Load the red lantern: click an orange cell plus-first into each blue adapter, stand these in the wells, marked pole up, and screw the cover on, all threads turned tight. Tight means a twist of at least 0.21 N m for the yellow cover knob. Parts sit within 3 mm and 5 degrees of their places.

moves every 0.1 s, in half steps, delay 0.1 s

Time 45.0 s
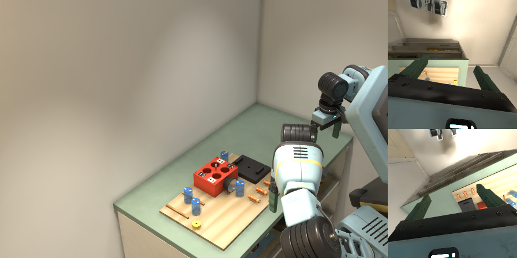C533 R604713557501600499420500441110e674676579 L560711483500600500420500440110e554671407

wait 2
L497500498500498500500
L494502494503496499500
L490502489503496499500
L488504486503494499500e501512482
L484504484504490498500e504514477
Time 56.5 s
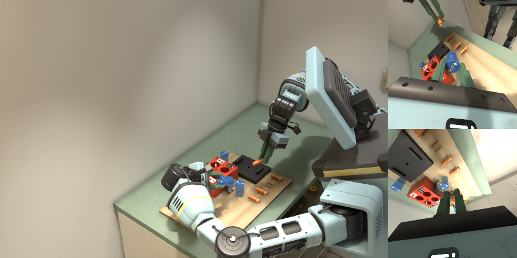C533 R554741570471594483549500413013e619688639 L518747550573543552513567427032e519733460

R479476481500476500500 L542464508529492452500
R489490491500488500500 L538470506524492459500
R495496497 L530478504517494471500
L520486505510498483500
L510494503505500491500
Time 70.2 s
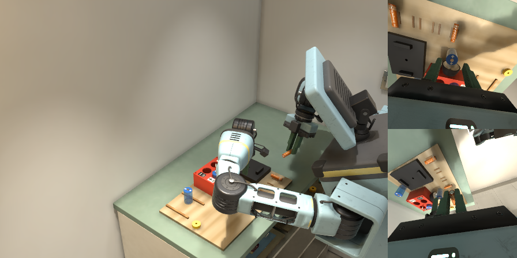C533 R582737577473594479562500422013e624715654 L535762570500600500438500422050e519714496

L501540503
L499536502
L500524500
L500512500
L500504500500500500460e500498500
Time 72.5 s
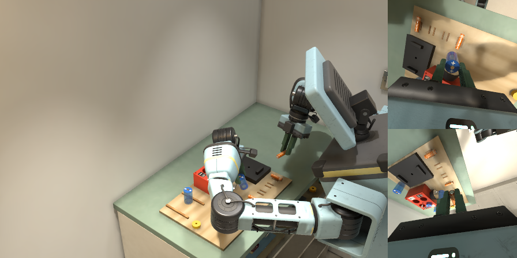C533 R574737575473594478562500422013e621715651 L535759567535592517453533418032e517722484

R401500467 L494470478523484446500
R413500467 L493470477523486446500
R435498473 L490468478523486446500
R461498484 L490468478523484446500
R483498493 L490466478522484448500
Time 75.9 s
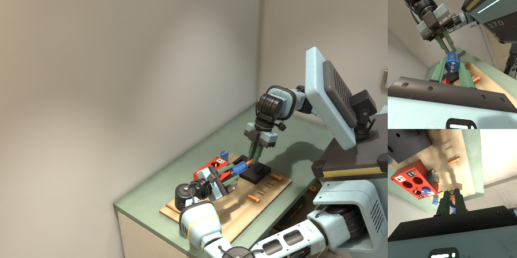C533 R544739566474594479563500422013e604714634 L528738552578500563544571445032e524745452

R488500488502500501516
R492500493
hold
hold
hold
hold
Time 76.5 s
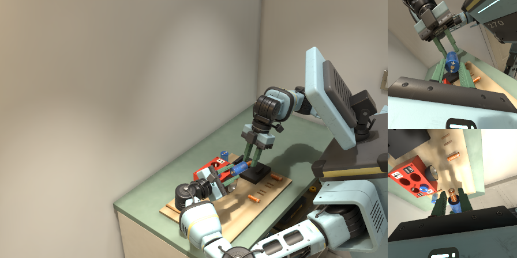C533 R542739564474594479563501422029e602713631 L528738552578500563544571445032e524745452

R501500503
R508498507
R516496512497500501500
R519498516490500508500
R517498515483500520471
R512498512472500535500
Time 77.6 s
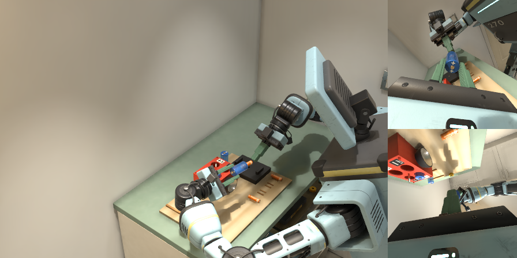C533 R546739568435556449562500422000e621735651 L528738552578500563544571445032e524745452

R500500500458500552500
R500500500459500550500
R501500503468500539500
R501502503478500526500 L500500500
R499500502489502514500
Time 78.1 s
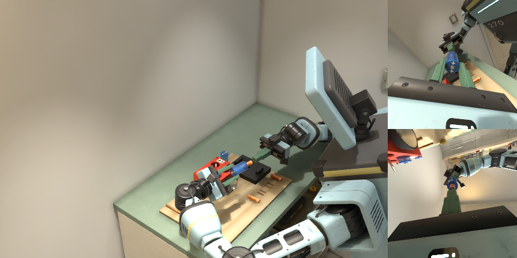C533 R547738568422506438562500422000e639765651 L528738552578500563544571445032e524745452

hold
hold
hold
R499504497
R499504497498498499500
hold
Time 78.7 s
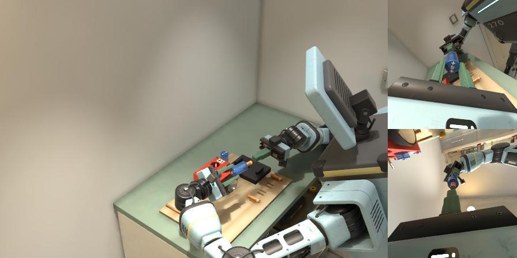C533 R546738568421501439561501421000e642769649 L528738552578500563544571445032e524745452

hold
R497502494
R494506487500498500500
R489506479
R482506475
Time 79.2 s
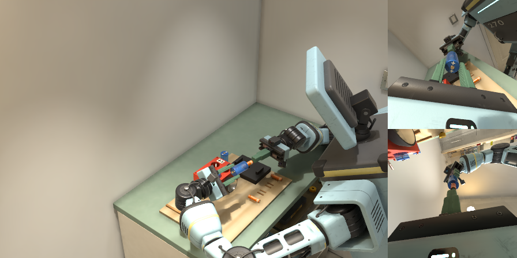C533 R546739567422501438562501422000e641769649 L528738552578500563544571445032e524744452

R495502501500500500500 B500500500
hold
hold
hold
hold
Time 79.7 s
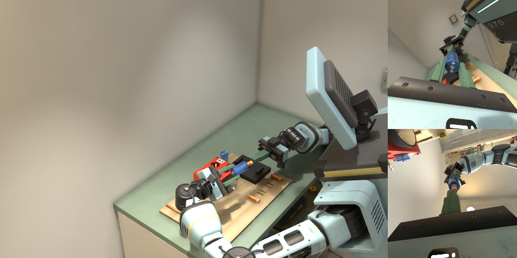C533 R545739567421501438562502421000e641769649 L528738552578500563544571445032e524745452

hold
Re498484511
Re498462522
R500500500e497450528
Re498450527
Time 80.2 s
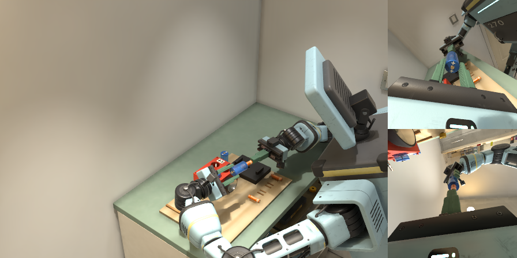C533 R545739567421501438562502421000e640765651 L528738552578500563544571445032e524744452

Re497454521
Re498456520
R500502500e497458517
Re496460514
Re496462511
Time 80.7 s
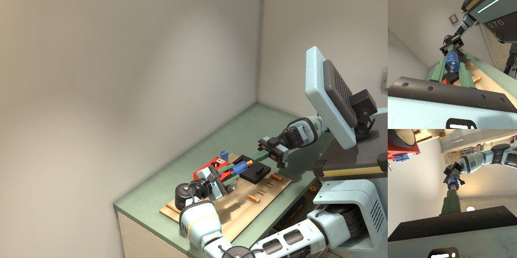C533 R545739567421500438562501421000e639753656 L528738552578500563544571445032e524744453

R501502498
hold
hold
hold
R498498496501498498532
R494498490
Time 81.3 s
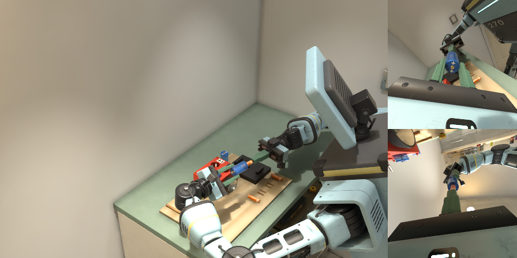C533 R545739567421501438562501421000e639748658 L528738552578500563544571445032e524744453

R490498485500498500500
R484500484
R480500483
R480500483
R480500483
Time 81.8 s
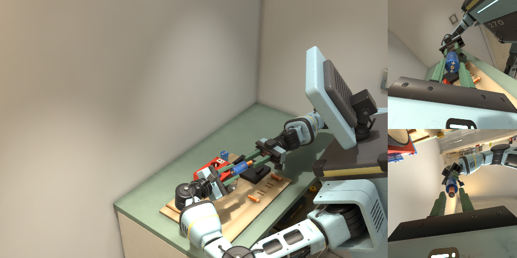C533 R542739564422501437563501422032e634748656 L528738552578500563544571445032e524744453

R481500484
R487500487
R491502492
hold
R499500497
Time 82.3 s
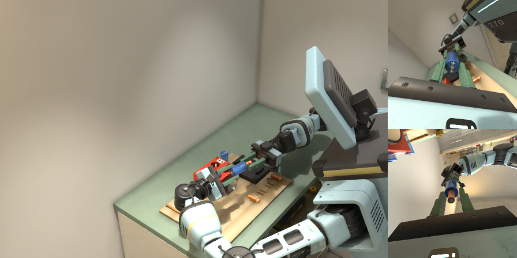C533 R537739560422501438562501422032e629748653 L527738552578500563544571445032e524744452

R509500505501500498500 L504500505500502500500
R519502516500502496500 L503500506500502504500
R523506523499508490500 L499500513497506512500
R525510524500516481500e519486516 L497500521494510522500
R526518527500526472500e512478514 L492500533490514533500
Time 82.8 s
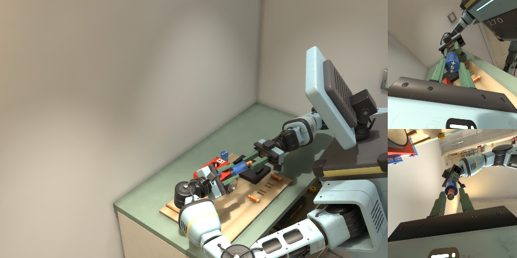C533 R541739563420504440560499420032e632747655 L528738554579504561540572444032e523744455

R530524532500534465500 L487500541486516543500
R536528538500538461500 L486498547487518550500
R539532537499538458500 L485500549486518552500
R539532537500538456500 L486498547486520552500
R540534535500540456500 L484498546485522554500
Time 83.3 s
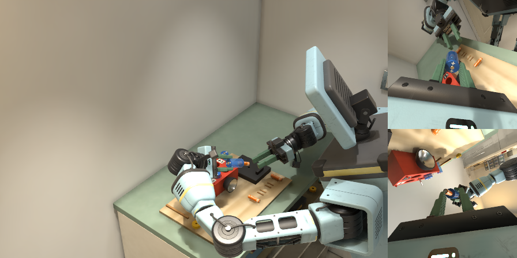C533 R550746572411532466530483406032e634742657 L525738565579543545499573432032e517733475

R541536533499540458500e468466488 L483500548485520554500
R542536532499540458500 L483498548486520552500
R543536533500540456500 L481498547486522552500
R542538532499540455500 L480498549487522553500e524434577
R543540530499540455500 L479500551487520553500
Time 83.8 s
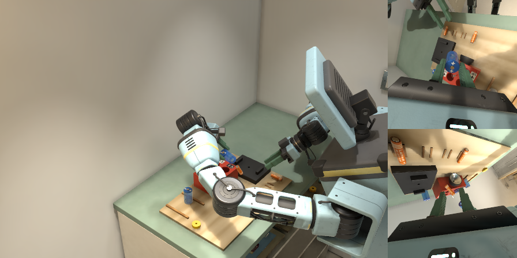C533 R561755581424565497486479403032e626735654 L520738578555581522453551428032e519716499

R544540528500540456500e471488483 L479500551486520552500
R544544528499540458500e478468487 L478510552486520552500
R543544525501538459500e486448496 L478516552488520548500
R536540521500530465500e493452496 L482526545490516536500
R529534517499524474500e498468499 L488536537494510526500
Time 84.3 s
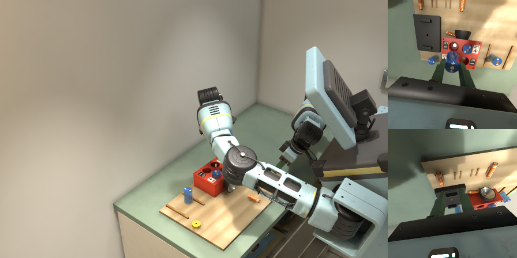C533 R574767589459589519446493416032e620727651 L515739592513599504424512436032e529704519

R519524511499516483500e500486500 L492538521498506515500
R509512505 L497528510499504506500
R502504501499502497500 L499516502
hold
R500500500 L500500500
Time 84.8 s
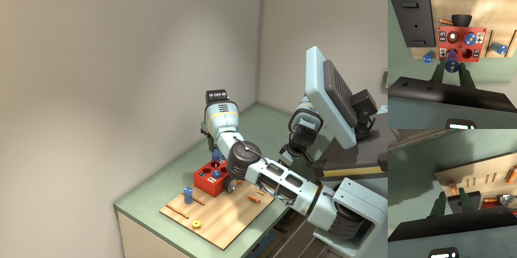C533 R578772592474594522435500424032e620723651 L513747597500600500420500440032e532705524

hold
hold
R500510500 L503496499505496499500
R500520500 L506492497513494494500
R498532499 L512488491523490488500
R497538501 L517482487532484484500
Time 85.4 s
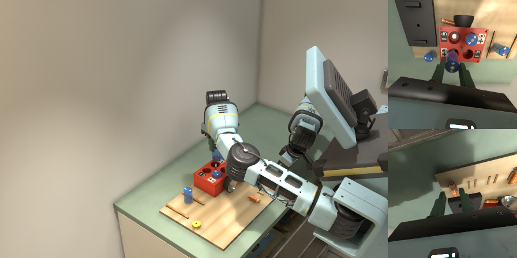C533 R578774592474594522435500424032e620725651 L514746597502600504421504439032e530705521

R497532501500498500500 L522478483541480478500
R498522499 L527476479548478475500
L530478476550476474500
R500504500502500501468 L529480475550476474500
L529480475550476474500
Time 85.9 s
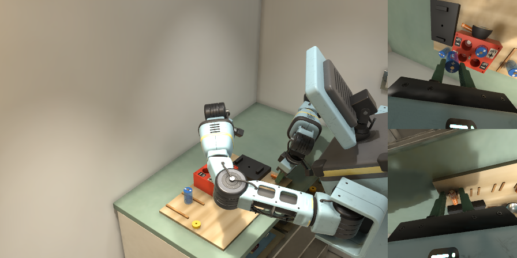C533 R578781592474594522436500423032e620729651 L520740592515589543438543434032e519713495

L530482473549476476500
L526482471549476476500e504548395
L525482470550476474500e512546398
L525484470550478474500e519544402
L525484470549478476500
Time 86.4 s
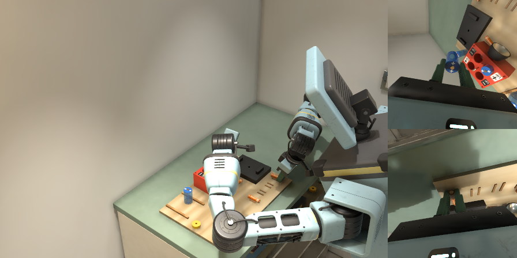C533 R578781592474594523436501423013e620729651 L527735584517555581467581452032e518726466

L522482471545478478500
L522484471542480481500
R500496500 L524486472539482481500e529554452
R500486500 L522486474534484483500e528574468
R498472499500498500500 L519490476527486486500e528572480
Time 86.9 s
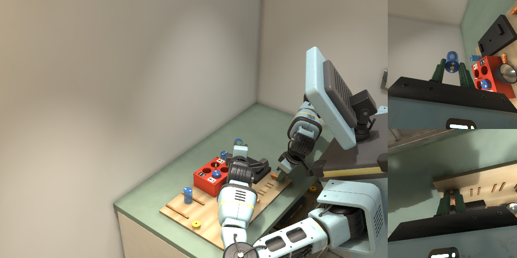C533 R578781592474594523436500423013e620729651 L534730576506515599492599485032e524738447

R496458500500492500500 L512492484519490491500
R489448503500482500500 L508494491512494495500
R483446506501468498500
R477448507501456498500e523464516 L500500500
R472454509500446500500
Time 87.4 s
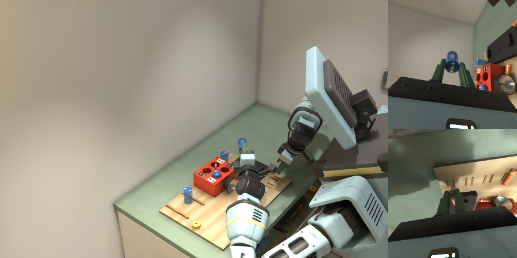C533 R576770592471594519447501415013e621723652 L537728572499500600500600500032e529750444

R469460509500442500500
R468464511500440500500
R468464511500440500500
R468466511500440500500
R468466511502440501500
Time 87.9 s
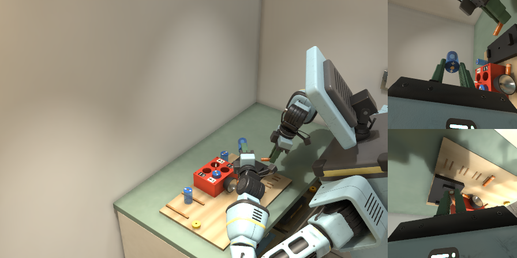C533 R567759595466594501498500400013e629719657 L537728572499500600500600500032e529750444

R468466511502440501500
R468466511500440500500
R469466509500440500500
R469466509502440501500e486492492
R469468509502442501500e477486484
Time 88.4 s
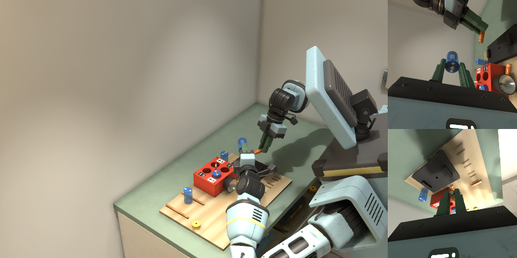C533 R559749598471594482553500415013e629718657 L537728572499500600500600500032e529750444

R469466509502442501500
R469466509502440501500
R468470507500440500500
R467464501500440500500
R468464499502442501500
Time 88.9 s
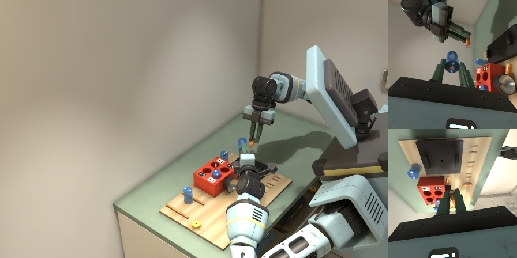C533 R550740601485594469590500456013e621716651 L537729572499500600500600500032e530750444

R468464495502448501500
R473470491502458501500
R480478491502472501500
R488488493502486501500
R495496497500494500500
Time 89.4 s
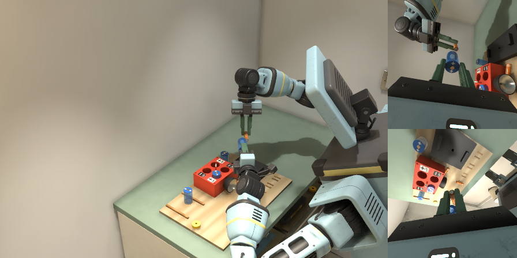C533 R542731599500594466600500498013e609710639 L537728572499500600500600500032e530750444

R500498500
hold
hold
hold
R490498497500504500500
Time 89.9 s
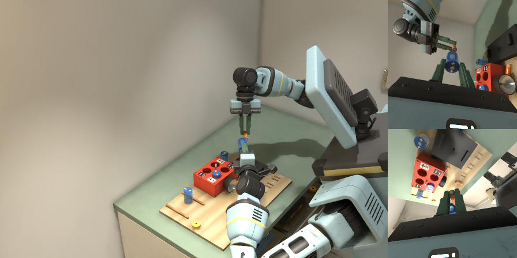C533 R542731599500594466600500501013e608710638 L537728572499500600500600500032e530750444

R483496493498506499500
R485496486497506501500
R489496484497506501500
R493498484
R498498485
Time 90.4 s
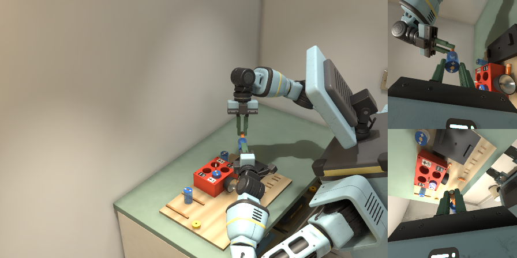C533 R538730596499594465600500496013e606709636 L537728572499500600500600500032e530750444

R498500487
R500500493
R500500496
hold
hold
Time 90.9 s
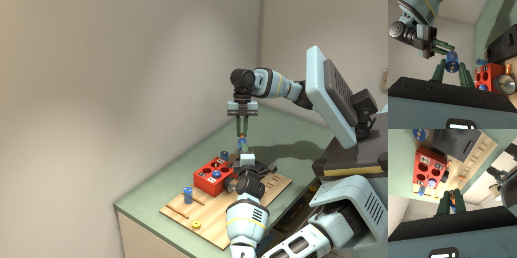C533 R538730594499593465600500496013e605709635 L537728572499500600500600500032e530750444

hold
R501500494
R501500487e500492500
R499500483
R499500483500500500517
hold
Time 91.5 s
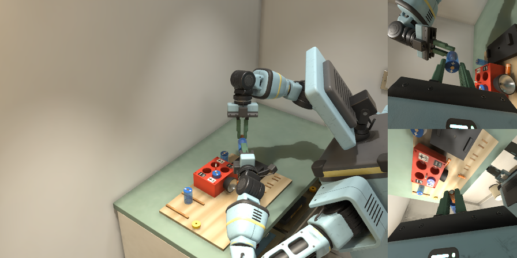C533 R538730591499593465600500496014e605708634 L537728572499500600500600500032e529750444

hold
hold
hold
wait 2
R501498510
R501496522498500499500
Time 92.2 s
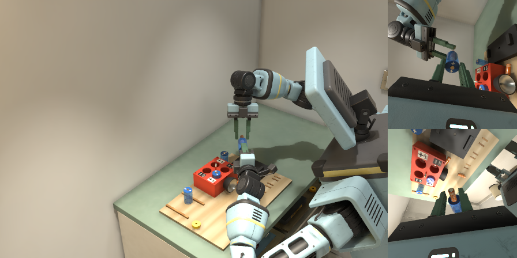C533 R538730590499593465600500496030e605708634 L537728572499500600500600500032e529750444

R502496529490500501500
R502496529478500501471
R500498519460500502500
R500500507443500501500
R499502502434500501500
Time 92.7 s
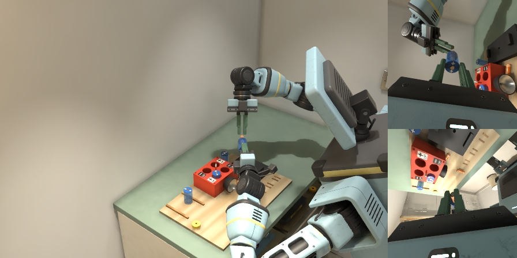C533 R538729596498583444600500496003e608713638 L537728572499500600500600500032e529750444

R499500502432500501500
R500500500432500501500e517578515
R500500500433500502500
R500498500433498502500
R500500500437498500500
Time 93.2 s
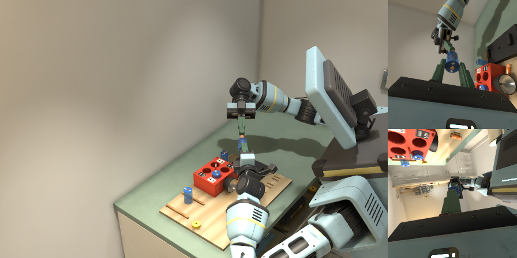C533 R538729596496534406600500496000e612734643 L537728572499500600500600500032e529750444

R500500500451500501500
R500500500467500501500
R500500500483500501500
hold
hold
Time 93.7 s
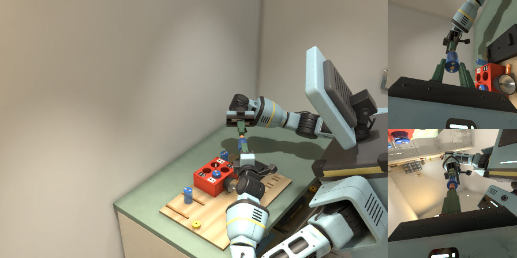C533 R538729596496501400600500496000e613749640 L537728572499500600500600500032e529750444

hold
hold
R501500491
R502500485501498498500
R502500478
R499500474e498500499
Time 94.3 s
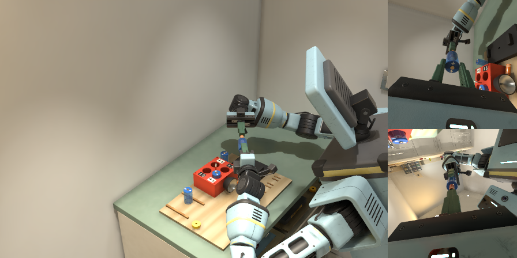C533 R538729595497501400600500497000e613750639 L537728572499500600500600500032e529750444

R500500472
R500500472
R499502469
R499502469
R501502468
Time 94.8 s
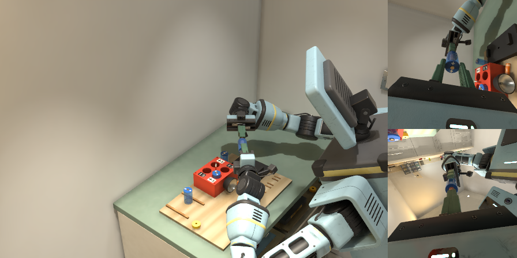C533 R538729588497502400600500497000e613751639 L537729571499500600500600500032e530750443

R499500469
R501500479
R501502487
hold
R501502491
R500500500
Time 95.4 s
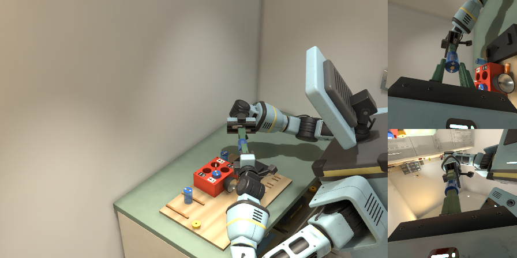C533 R538729584496501400600500496000e613752638 L537729571499500600500600500032e530749443

R501500510
R500500519
R500500523
R501500514
R501500505
